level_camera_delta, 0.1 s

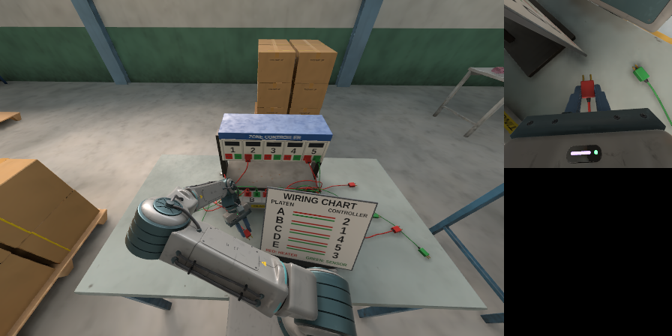R -27 718 328, 38 81 -45, -77 0 -64, 24. Base. Camera 767, 0 70 71, 100 0 0

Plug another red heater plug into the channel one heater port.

R501488500500500500476 B500500500
